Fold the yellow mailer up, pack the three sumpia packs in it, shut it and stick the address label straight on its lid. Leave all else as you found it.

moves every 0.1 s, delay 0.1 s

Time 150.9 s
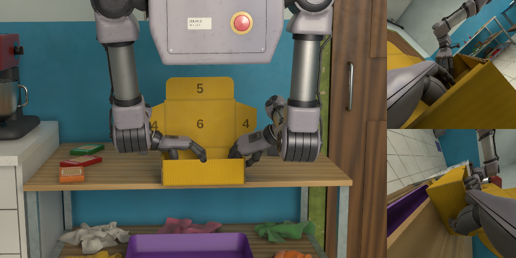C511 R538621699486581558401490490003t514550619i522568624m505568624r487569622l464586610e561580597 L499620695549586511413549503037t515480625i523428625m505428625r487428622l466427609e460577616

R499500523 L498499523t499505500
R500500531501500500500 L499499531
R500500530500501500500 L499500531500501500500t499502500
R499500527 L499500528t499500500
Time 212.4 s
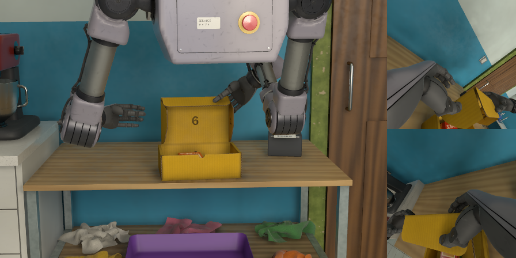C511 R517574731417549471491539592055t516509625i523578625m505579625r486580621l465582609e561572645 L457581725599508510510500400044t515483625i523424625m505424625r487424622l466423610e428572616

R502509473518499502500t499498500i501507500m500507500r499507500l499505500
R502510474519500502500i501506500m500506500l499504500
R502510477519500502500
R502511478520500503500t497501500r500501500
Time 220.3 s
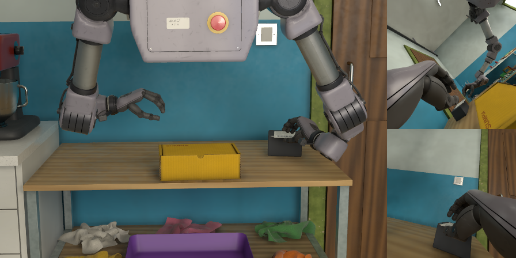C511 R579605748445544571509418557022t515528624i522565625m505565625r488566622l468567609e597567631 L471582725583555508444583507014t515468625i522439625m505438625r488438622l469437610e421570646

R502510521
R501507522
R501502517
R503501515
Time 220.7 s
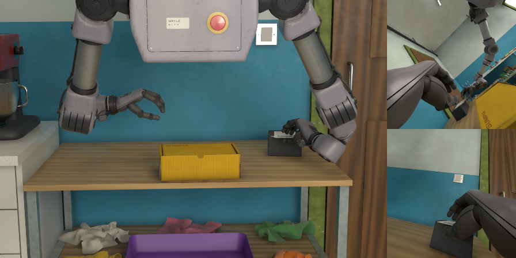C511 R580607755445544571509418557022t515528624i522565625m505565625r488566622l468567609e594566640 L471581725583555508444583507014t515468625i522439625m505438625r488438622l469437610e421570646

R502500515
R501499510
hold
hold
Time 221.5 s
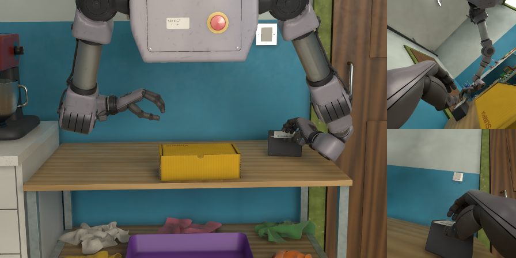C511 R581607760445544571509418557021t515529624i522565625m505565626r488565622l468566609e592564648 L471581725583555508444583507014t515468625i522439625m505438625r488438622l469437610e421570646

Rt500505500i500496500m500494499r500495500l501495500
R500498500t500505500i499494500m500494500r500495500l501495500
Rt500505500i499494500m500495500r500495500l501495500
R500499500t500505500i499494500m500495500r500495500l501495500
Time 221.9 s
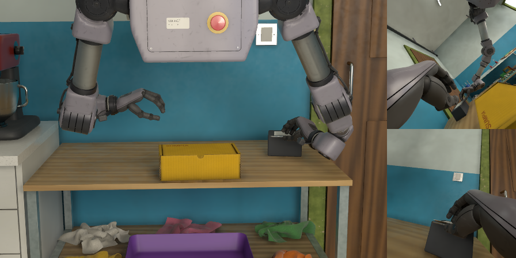C511 R581607760445544571509418557008t515536625i522560626m505558626r488558622l469559609e592564648 L471581725583555508444583507014t515468625i522439625m505438625r488438622l469437610e421570646

Rt500505500i499493500m500494500r500495500l501495500
Rt500505500i499494500m500495500r500500499l501495500
Rt500503499i500498499m500499499r500498499l501495500
Rt501508497i500497498m500498498r500497499
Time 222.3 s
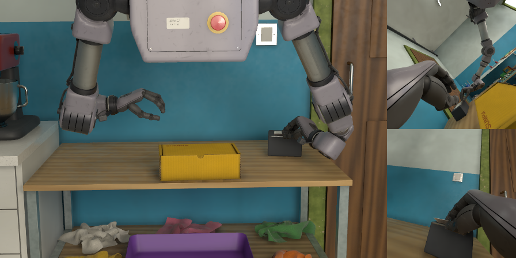C511 R581606760445544571509418557000t515539625i521553626m505554627r488556622l471553610e593564647 L471582725583555508444583507014t515468625i522439625m505438625r488438622l469437610e421570646

Rt501513494i500495496m500496497r500498499
R500499500t501515494r500498499l500498499
R500491501t501516495i499493497m500494498r500498499l500498499
R501481502i499491497
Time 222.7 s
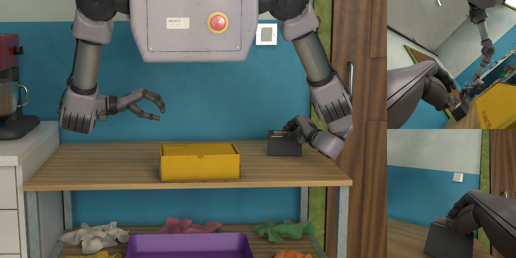C511 R581605761446544572509418557000t515542623i521553625m505554625r489555621l471551609e593564647 L471581725583555508444583507014t515468625i522439625m505438625r488438622l469437610e421570646

R501476504t501510497i499491497
R501475505t502511496i499490496m500494497
R500475504t501507498i499492497m500495498l500501500
R500476501t501508497
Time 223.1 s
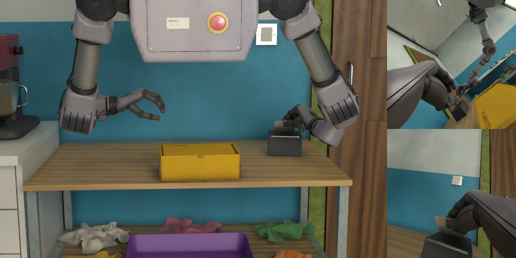C511 R581597762445544571509418557000t515542624i521553626m505554626r489554621l471550609e596564643 L471581725583555508444583507014t515468625i522439625m505438625r488438622l469437610e421570646

R500476497i499493497
R497478492501500500500
R482487482502499500500
R467497472503497500500
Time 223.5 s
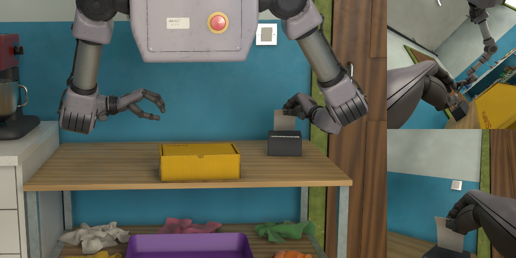C511 R580585760445544572508418556000t515542624i521553625m505553626r489554621l471551609e600564637 L471581725583555508444583507014t515468625i522439625m505438625r488438622l469437610e421570646

R460503467503496500500
R459502466503496500500t502510497
R460502467503496500500
R459502467504496500500
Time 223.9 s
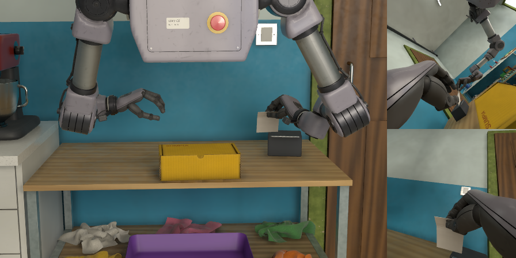C511 R562586746442541571505415553000t515541624i521552625m505553626r489554621l471551609e597568624 L471581725583555508444583507014t515468625i522439625m505438625r488438622l469437610e421570646

R459502467504496500500t502511496
R459502466503496500500t502512495i499493497m500495497
R460503467503496500500t502514495i499492497
R460502467503496501500t502511496i499493498
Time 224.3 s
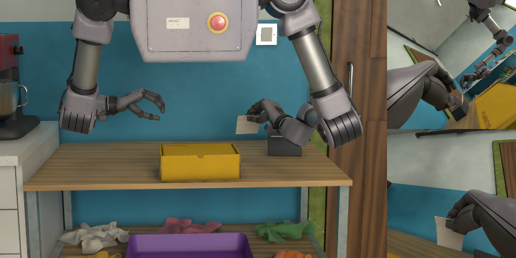C511 R544587732439538570502413549000t515541624i521552625m505553626r489554621l471551609e589572612 L471581725583555508444583507014t515468625i522439625m505438625r488438622l469437610e421570646

R460502467503496500500t502513495i499492497
R460502467503496500500
R460502467503496500500
R461502468503496500500t503514495
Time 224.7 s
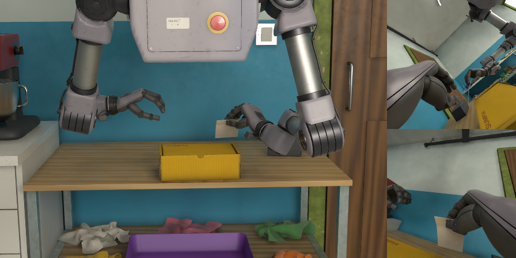C511 R526587717435534568500411545000t515542624i521552625m505553625r489554621l471551609e575576599 L471582725583555508444583507014t515468625i522439625m505438625r488438622l469437610e421570646

R460502468503496500500
R462502469503496500500
R477502481502497500500
R493501494
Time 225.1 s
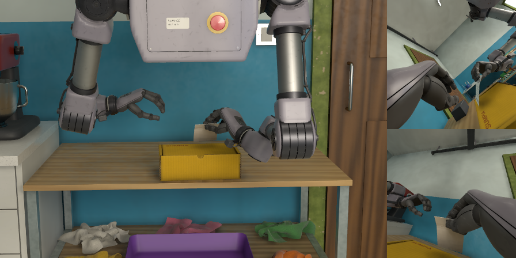C511 R509588704432531567498409541000t515542624i521552625m505553625r489554621l471551609e557575588 L471582725583555508444583507014t515468625i522439625m505438625r488438622l469437610e421570646

Rt502511496i499493497
Rt502509497i500494498m500496498
hold
hold
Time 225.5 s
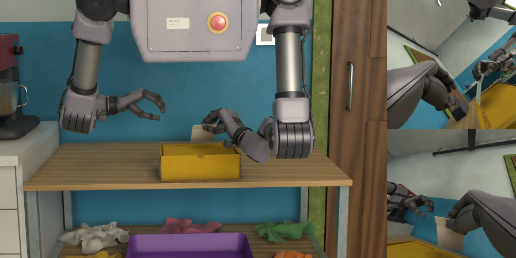C511 R509588704432531566497409540000t515542624i521552626m505553625r489554621l471551609e555575587 L471581725583555508444583507014t515468625i522439625m505438625r488438622l469437610e421570646

R498510497503503503500
R496519495505506505500 L503501500
R498521494502504503500 L520506496
R501520493498501501500 L539512493
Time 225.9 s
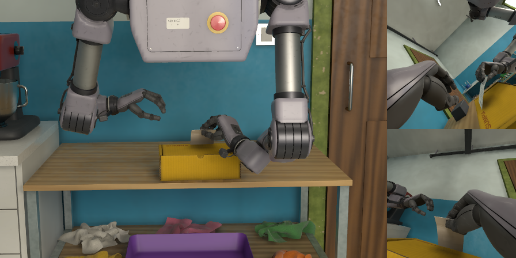C511 R508593702434525571504407537000t515541624i521552626m505553625r489554621l471551609e554575587 L472582725583556508444582507014t515468625i522439625m505438625r488438622l469437610e421570646

R503517493494500499500 L549514492
R501516493492500499500 L550514492
R499513496490500499500 L547515492
R500509499489500499500 L542516493
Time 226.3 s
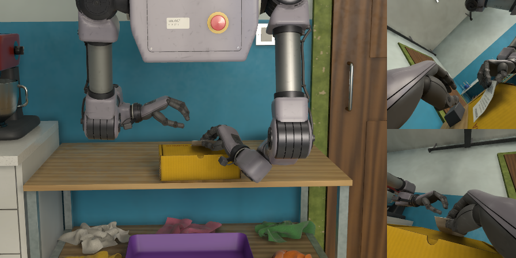C511 R508600700434531569503410543000t515541624i521552626m505553625r489554621l471551609e554575586 L491587721583555508444583507014t515468625i522439625m505438625r488438622l469437610e437574643

R501505500492500499500 L530520495
L515524498
L505525499
L501522500
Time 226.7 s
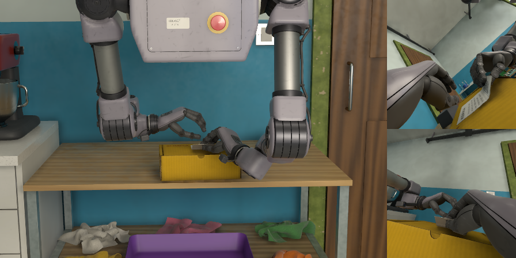C511 R508603699435539565502415553000t515541624i521552626m505553625r489554621l471551609e552574584 L504598719583555508444583507014t515468625i522439625m505438625r488438622l469437610e448574642

L498517500
L497510500
L498505500
hold
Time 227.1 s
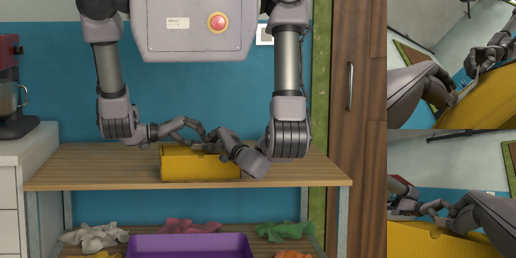C511 R508603699435539565502415553000t515541624i521552626m505553625r489554621l471551609e552574583 L504603719583555508444583507009t515463623i522439625m505438625r488438622l469437610e448574644

Lt499507502
Lt499509502
Rt501507498i500495498m500497499 L499502499t499510502
R500499500t500502499i500498499m500499499 L499503499t499511502
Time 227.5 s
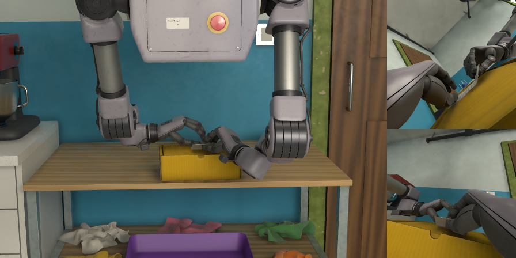C511 R508603699435539565502415553000t515541624i521552626m505553625r489554621l471551609e552574583 L504604719583555508444583507009t515462623i522439625m505438625r488438622l469437610e448574644

R500498500t500499500i500501500m500501500 L498504499t499512502
R500497500r500501500l500501500 Lt499514503
R499497500t500499500i500501500m500501500r500502500l500502500 Lt499516503
R499497500t500499500i500501500m500502500 L499503499t499517504
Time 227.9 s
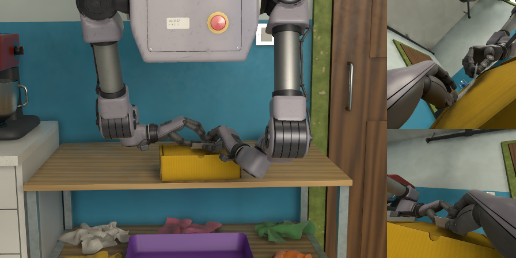C511 R508602699435539565502415553000t515540624i521553626m505553625r489554621l471551609e552574583 L504604719583555508444583507007t516461622i522439625m505438625r488438622l469437610e447574644

R500498499t500497500i500503500m500504500r500504500l499504500 Lt498519504
R500499498t500492500i501507500m500507500r499507500l499505500 Lt498520504
R500499497t500490500i501507500m500506500l499506500 Lt498521503
Rt500492499r500504501l499507500 Lt498522503
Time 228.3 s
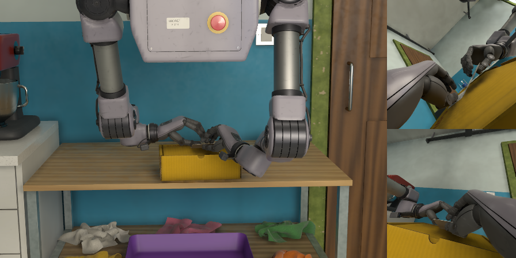C511 R508601699435539565502415553009t515534625i521558625m505559625r488560621l470556609e552574583 L504604719583555508445583507008t516462623i522439625m505438625r488438622l469437610e447574644

Rt501495499r500501501 Lt497523503
R500500497l499504500 Lt496524503
Rt502500500 Lt496525503
Rt502501500 Lt496526503
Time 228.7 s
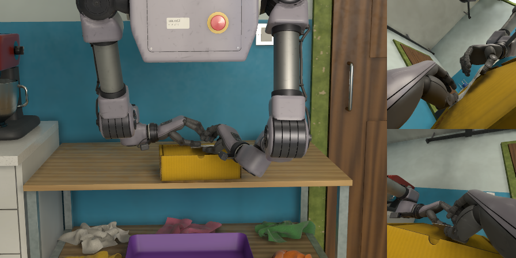C511 R508601699435538565502415552019t514528624i522561626m505561625r488562622l469563609e552574583 L504603719583555508445583507009t517463623i522439625m505438625r488438622l469437610e447574644

Rt503502500 Lt496527503
R500500497t503503500 Lt495528503
Lt495528503
R500500497t502503500 Lt495529503
Lt495530503
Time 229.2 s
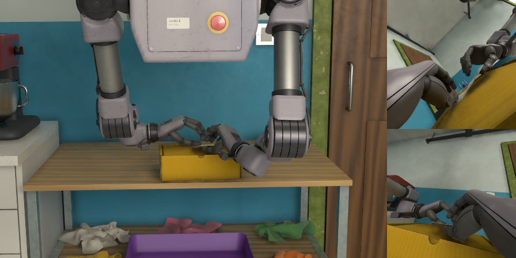C511 R508601699435538565502415553016t515530624i522561626m505561625r488562622l469563609e552573582 L504603719583555508445583507010t516464623i522439625m505438625r488438622l469437610e447574644

R499500497 Lt495531503
Lt494531502
Rt502501501 Lt494531502
R500500498 Lt494532501
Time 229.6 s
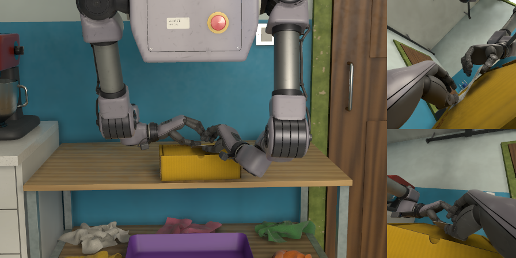C511 R508601699435539565502415553014t515532624i522561626m505561625r488562622l469563609e552573582 L504603719583555508445583507011t516465624i522439625m505438625r488438622l469437610e447574644

Rt499500500 Lt495533501
hold
hold
L497507499
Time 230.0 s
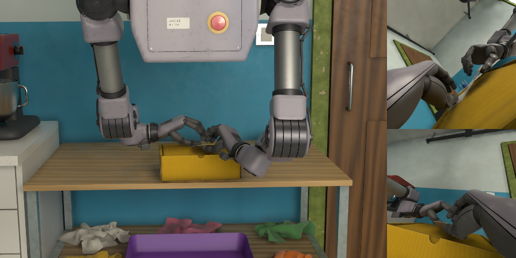C511 R509601698435539565502415553014t516533625i522561626m505561625r488562622l469563609e552573582 L504603719583555508445583507011t515465623i522439625m505438625r488438622l469437610e448574644

R498500500 Lt495533502
hold
hold
R499500499 Lt495534502
hold
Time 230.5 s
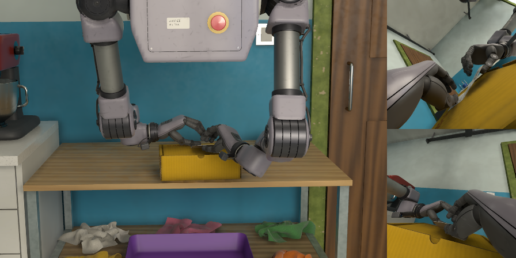C511 R508601698435539565502415553014t515532624i522561626m505561625r488562622l469563609e552573582 L504603719583555508445583507012t515466624i522439625m505438625r488438622l469437610e447574644

hold
R499499494
R500499489 Lt496534501
R500498487
R500496487 Lt495533501
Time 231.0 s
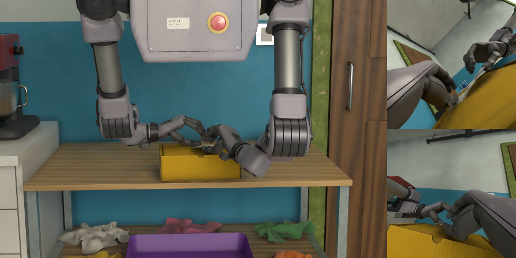C511 R508601696435539565502415553014t515532624i522561626m505561625r488562622l469563609e552572580 L504603719583554508445583507012t515466624i522439625m505438625r488438622l469437610e447574644

R500493489
R500493490 Lt495533502
R499495495
Lt496534502
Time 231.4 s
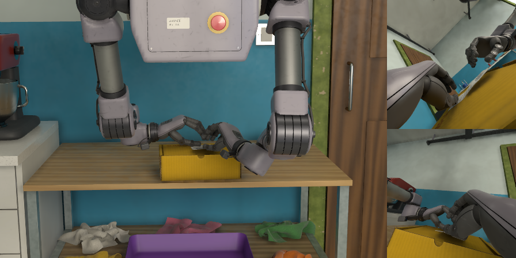C511 R509598691435539565502415553014t515532624i522561626m505561625r488562622l469563609e552570575 L504603719583555508445583507012t515465623i522439625m505438625r488438622l469437610e447574644

hold
R499500499
Lt495533501
hold
